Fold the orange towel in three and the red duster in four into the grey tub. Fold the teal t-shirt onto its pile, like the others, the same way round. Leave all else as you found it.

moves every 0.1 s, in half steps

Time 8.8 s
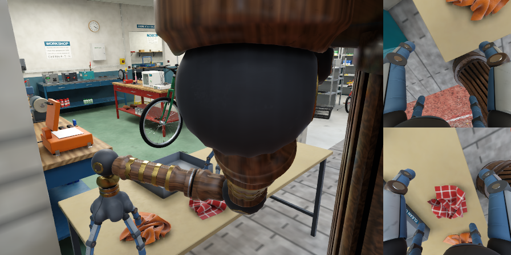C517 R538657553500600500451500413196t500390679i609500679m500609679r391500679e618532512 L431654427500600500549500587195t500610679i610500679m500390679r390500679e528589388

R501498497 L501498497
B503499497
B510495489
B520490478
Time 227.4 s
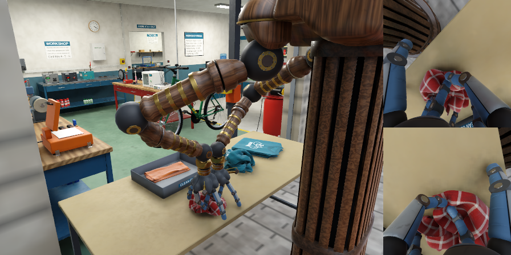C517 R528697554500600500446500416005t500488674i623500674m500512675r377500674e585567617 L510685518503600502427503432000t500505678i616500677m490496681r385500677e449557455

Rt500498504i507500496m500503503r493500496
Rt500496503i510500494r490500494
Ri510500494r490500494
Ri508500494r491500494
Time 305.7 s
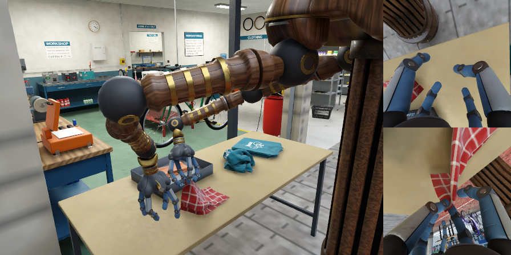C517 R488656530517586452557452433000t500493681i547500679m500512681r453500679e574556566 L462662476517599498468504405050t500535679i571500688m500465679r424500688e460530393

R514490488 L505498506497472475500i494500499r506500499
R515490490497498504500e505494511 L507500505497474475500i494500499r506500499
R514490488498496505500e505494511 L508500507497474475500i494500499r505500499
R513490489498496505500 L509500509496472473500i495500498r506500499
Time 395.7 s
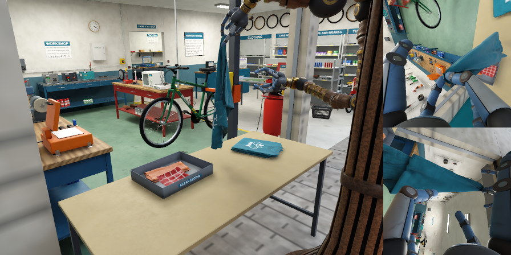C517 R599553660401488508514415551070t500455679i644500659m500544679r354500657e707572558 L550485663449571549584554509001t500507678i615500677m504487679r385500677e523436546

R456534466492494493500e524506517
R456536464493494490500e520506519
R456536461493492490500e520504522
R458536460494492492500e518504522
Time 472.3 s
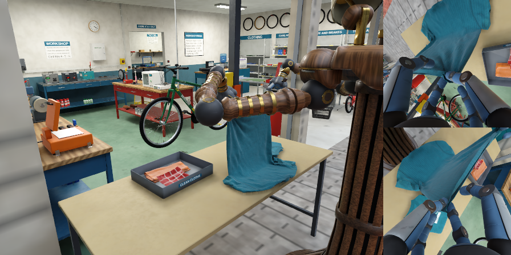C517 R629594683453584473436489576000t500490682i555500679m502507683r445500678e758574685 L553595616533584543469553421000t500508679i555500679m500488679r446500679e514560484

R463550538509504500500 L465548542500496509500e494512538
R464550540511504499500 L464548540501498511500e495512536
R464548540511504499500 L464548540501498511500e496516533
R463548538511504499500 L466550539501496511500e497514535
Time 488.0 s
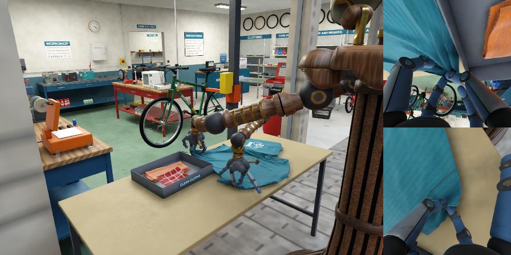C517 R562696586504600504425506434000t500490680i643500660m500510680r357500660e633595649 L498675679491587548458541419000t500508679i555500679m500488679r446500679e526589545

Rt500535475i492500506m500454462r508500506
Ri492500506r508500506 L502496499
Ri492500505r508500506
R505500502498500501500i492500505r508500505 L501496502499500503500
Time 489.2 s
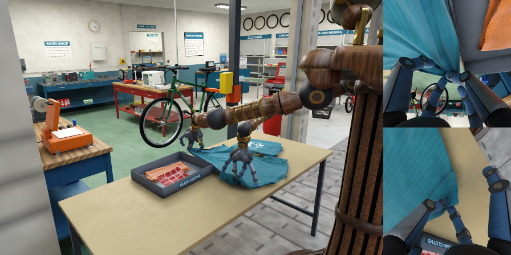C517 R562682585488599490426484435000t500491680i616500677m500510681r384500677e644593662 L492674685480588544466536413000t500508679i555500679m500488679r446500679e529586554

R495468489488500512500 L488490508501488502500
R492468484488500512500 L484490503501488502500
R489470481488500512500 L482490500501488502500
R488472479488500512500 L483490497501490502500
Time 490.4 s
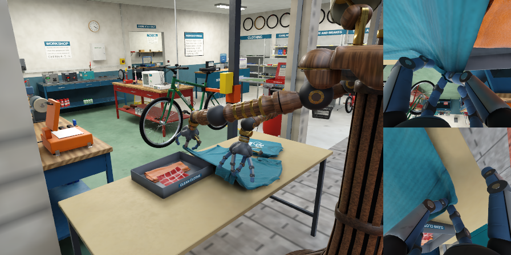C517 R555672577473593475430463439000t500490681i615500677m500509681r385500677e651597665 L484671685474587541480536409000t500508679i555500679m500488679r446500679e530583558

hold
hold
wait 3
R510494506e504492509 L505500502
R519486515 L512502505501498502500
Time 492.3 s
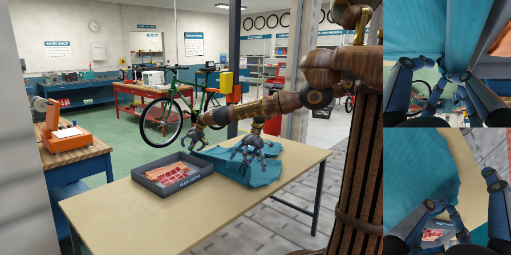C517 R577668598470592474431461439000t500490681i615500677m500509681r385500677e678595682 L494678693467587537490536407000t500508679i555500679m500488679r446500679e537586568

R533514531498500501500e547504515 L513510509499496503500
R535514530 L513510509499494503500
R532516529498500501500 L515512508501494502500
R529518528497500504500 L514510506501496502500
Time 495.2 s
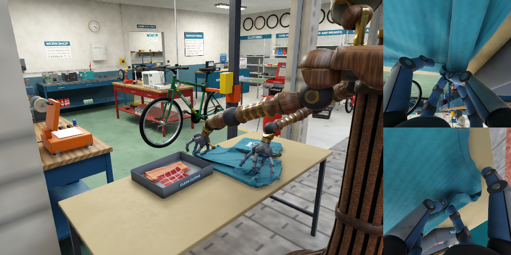C517 R595689617462587467435450443000t500490681i615500677m500509681r385500677e712603684 L501689699460586531506537407000t500508679i555500679m500488679r446500679e551592581

R506500499 L512494501512478492500
R504500500 L513492503513472489500
R504500500 L513494505514470488500e519498520
R505500502 L515496504514470488500
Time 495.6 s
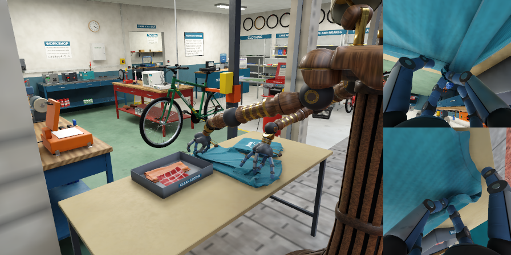C517 R596689617462587467435450443000t500490681i615500677m500509681r385500677e713603684 L503688701460586531527544414000t500508679i555500679m501488679r446500679e552592582

R505500502 L513494505514470488500
R504500500 L513496505514468488500
R504500498 L513498503514468488500
R504500500 L511500504515470490500
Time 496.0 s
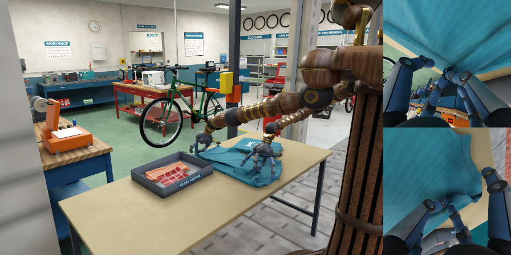C517 R596690618462587467435450443000t500490681i615500677m500509681r385500677e714603684 L506688702460586531550549429000t500508679i555500679m501488679r446500679e554593583

R504502500 L511500504515470490500
R504502498 L513500503514470488500
R504502498 L510500502513474489500
L508502503512476492500
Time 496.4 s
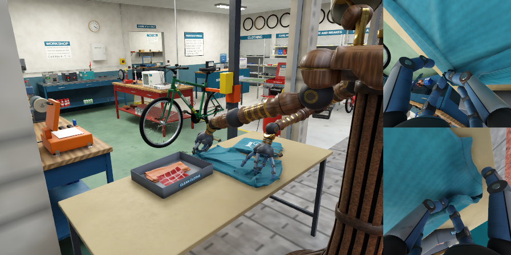C517 R597690619462587467435450443000t500490681i615500677m500509681r385500677e715603684 L508689704460586531568550447000t500508679i555500679m501488679r446500679e557594585

R502500499 L507502501508480494500
R502500499 L506500499507488496500
R502500499 L503498496504494498500
L502498495502498499500
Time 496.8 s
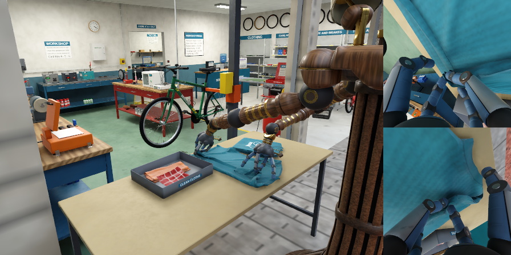C517 R598691619462587467435450443000t500490681i615500677m500509681r385500677e716603684 L509689705460586531575550457000t500508679i555500679m501488679r446500679e559595586

hold
hold
hold
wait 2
L499494494
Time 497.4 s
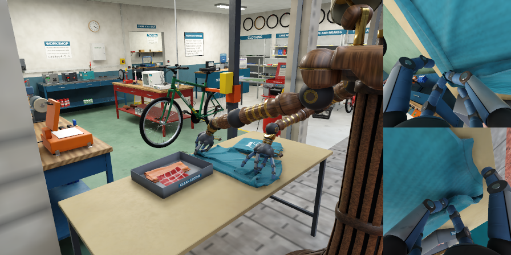C517 R598691619462587467435450443000t500490681i615500677m500509681r385500677e716603684 L509689705460586531575550458000t500508679i555500679m501488679r446500679e559595586

hold
hold
hold
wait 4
Lt500510501m499493501
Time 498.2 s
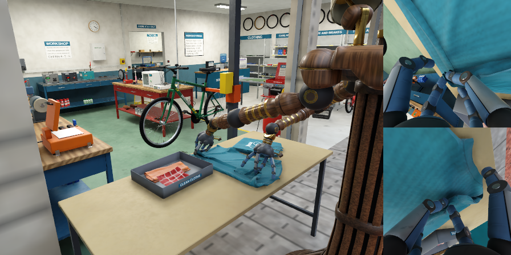C517 R598691619462587467435450443000t500490681i615500677m500509681r385500677e716603684 L509689705460586531575550458000t500508679i555500679m501488679r446500679e558595585

hold
Lt500511501
Lt500512501m499493501
Lt500508499m499493500
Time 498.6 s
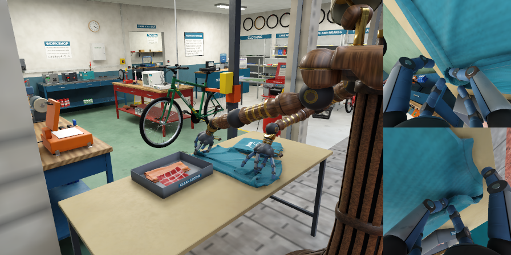C517 R598691619462587467435450443000t500490681i615500677m500509681r385500677e716603684 L508689705460586531575550458022t500522680i555500679m500481679r446500679e558595585

L502498495m500493500
Lt500501500m500493500
Lm500493500
Lm500493499
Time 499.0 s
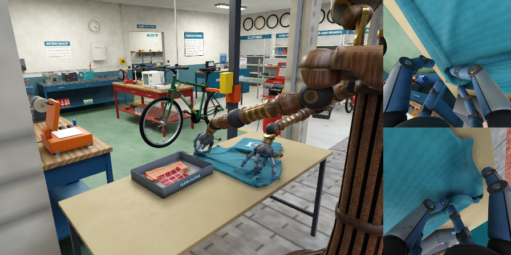C517 R598691619462587467435450443000t500490681i615500677m500509681r385500677e716603684 L509689705460586531575550458032t500525679i555500679m500473679r446500679e558595585

Lm500493500
Lm500493499
Lm500492500
Rt500517488m500475483 Lm500491500
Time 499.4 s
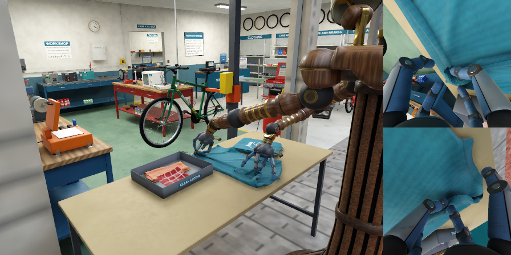C517 R598691619462587467435450443000t500490681i615500677m500509681r385500677e716603684 L509689705460586531575550458041t500525679i555500679m500464678r446500679e558595585

Rt500490500m500507501 Lm500490501
hold
Rt500490500
Rt500490499m500507501 Lm500498500
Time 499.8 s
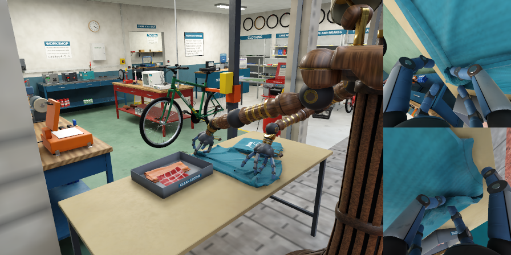C517 R598691619462587467435450443016t500480680i615500677m500515682r385500677e716603684 L509689705460586531575550458049t500525679i555500679m500456679r446500679e558595585

Rt500489499m500507501
Rm500507501
Rm500508501
Rm500508500
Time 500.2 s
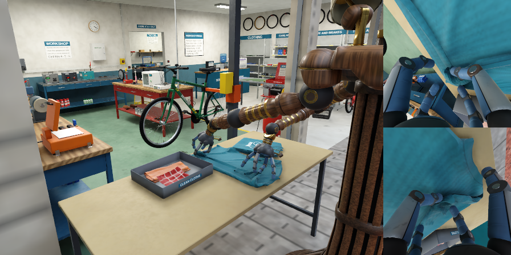C517 R598691619462587467435450443034t500470679i615500677m500523682r385500677e716603684 L509689705460586531575550458050t500525679i555500679m500455679r446500679e558595585

Rm500508500
Rm500508500
Rm500507500
Rm500507500
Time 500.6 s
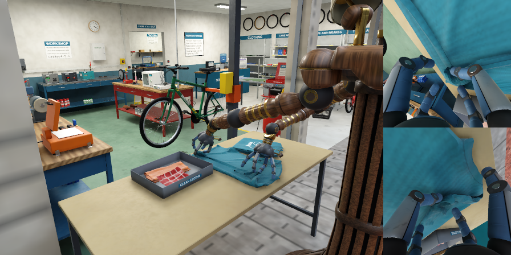C517 R598691619462587467435450443043t500470679i615500677m500532682r385500677e716603684 L509689705460586531575550458050t500525679i555500679m500455679r446500679e558595585

R501496497m500507499 L502494495
R505480502502500499500m500507499 L504476494499500498500
R512464507m500507499 L505460491e483480497
R513458509504500498500m500507499 L505452488497500499500
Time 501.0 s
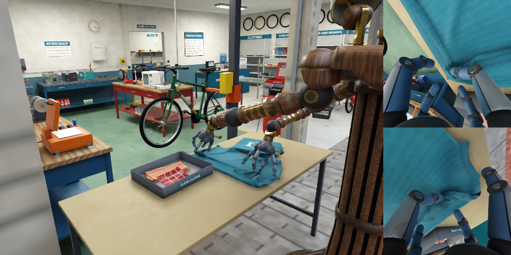C517 R599686620463587468435451443051t500470679i615500677m500540681r385500677e717601685 L509684704460587531575550457050t500525679i555500679m500455679r446500679e555593583

R513458509m500504498 L505450488496500497500
R512458507501500497500m500501498 L506452490
R511460508503500496500 L505458491498500496500
R506476504 L504472494
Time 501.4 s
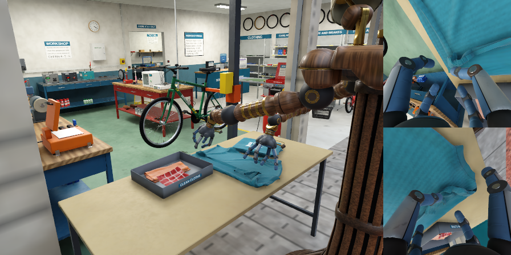C517 R602677623464588470434453442052t500470679i615500677m500542679r385500677e719595688 L510674703462588530576547456050t500525679i555500679m500455679r446500679e549589580

R502492499
hold
hold
hold
hold
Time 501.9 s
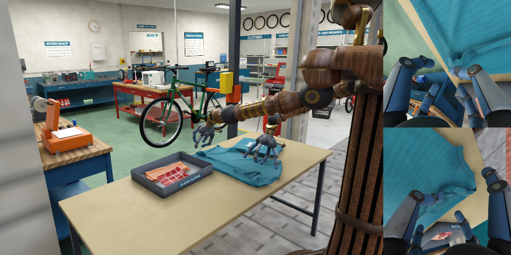C517 R602677623465588470434453442052t500470679i615500677m500542679r385500677e719594688 L510674703462588529577547456050t500525679i555500679m500455679r446500679e549588580

R508484516501502497500t500498500i531500480m500495500r469500481 L504484480496506500500t500510500i574500491m500510500r426500491
R515468539504504494500 L506468462492514497500i581500487r419500487
R522454558505506491500m500495500e514442520 L507454445491520495500i569500482r431500482e448480454
R525448573505506488500m500495500e518430522 L510448435488524495500i527500486r472500485
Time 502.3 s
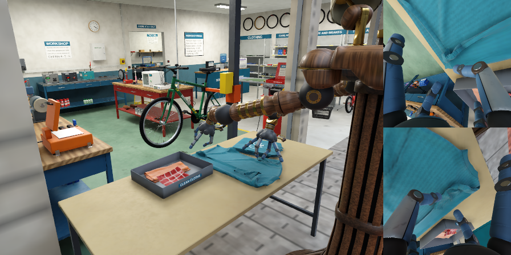C517 R606669633468591473429458443049t500468679i645500659m500537679r356500659e722586691 L512667694467590528571543445050t500534679i633500668m500465679r367500668e541586573

R524446582505506488500m500495500e518432518 L512446429486526494500i515500489r485500489
R525450583507508488500t500502499i500500499m500497499e516438514 L514452429485528492500i511500491r489500492
R522458585507508488500t500499500i500500499m500497500e512444512 L516458428483528493500
R520466586507506488500t500499500e504448509 L518462427483526493500r496500497
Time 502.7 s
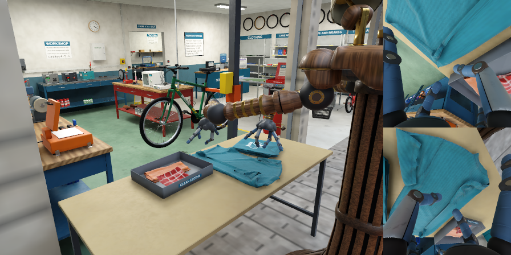C517 R611659653475595479423467445045t500468679i645500658m500533679r354500658e727572694 L516657679476594524559534427050t500535679i644500659m500465679r354500658e530581559

R520476586506508486500i501500499e504458507 L520472428485528492500
R518484587505510488500e500466504 L522480427485528492500
R516494588506510490500i500500501 L523486424489530492500
R517498590507512492500i500500501 L525488423493534490500
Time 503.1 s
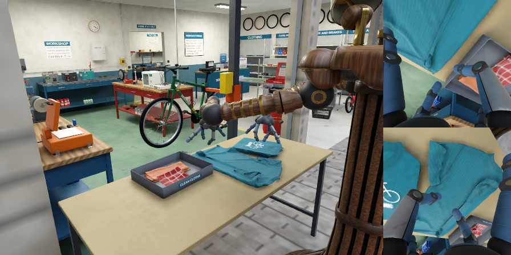C517 R616657673482597484417476450045t500468679i647500657m500532679r354500658e729564695 L521654663486597520542525413050t500535679i644500659m500465679r354500657e523579546

R515498589507514492500 L528492421493534490500
R512498592510516493500 L530492421493534490500e482502440
R510498593510516493500 L532494420494536487500e483500439
R508498594507514492500 L533494422494536487500e487502442
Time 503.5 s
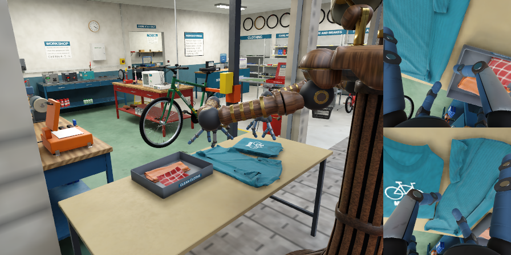C517 R618657694486599491410483459045t500468679i646500658m500532679r354500658e730561696 L528652646498598519519519404050t500535679i644500659m500465679r354500657e518580530

R506498595507514492500 L535496421495534489500e490504443
R506500595510514493500 L536496420493534490500e491504446
R506498589508514494500 L535496425493532490500e495504453
R504498581508512494500 L532498433496528491500e497502462
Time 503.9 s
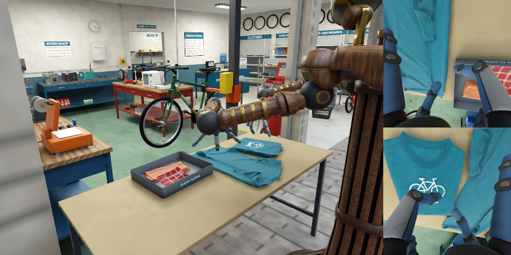C517 R620657715490599497406490468045t500468679i646500658m500532679r354500658e726559696 L536652630508599515496515401050t500535679i644500659m500465679r354500657e516580517

R502498564506510495500 L527498447496522493500
R501498542505506497500 L519498462496516495500
R501498520504504498500 L509500478496510497500
R502500504 L505500491
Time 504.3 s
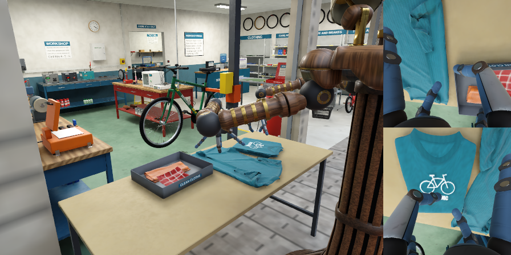C517 R620657724493600499404493472045t500468679i646500658m500532679r354500658e723559697 L539652623512599512486513402050t500535679i644500659m500465679r354500657e515580511

L504498498499500498500
R501498497
B500499501
B500494509
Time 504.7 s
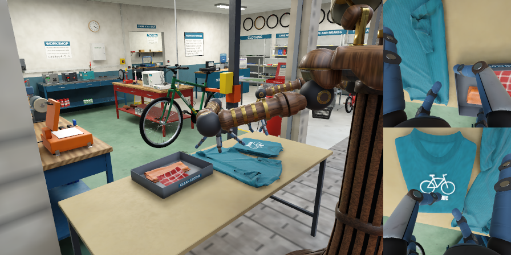C517 R620657724493600500404493472045t500468679i646500658m500532679r354500658e723559697 L539652623513599511486513402050t500535679i644500659m500465679r354500657e516580511

B499483523
R502498499 B499471539
B499462552
B499455561
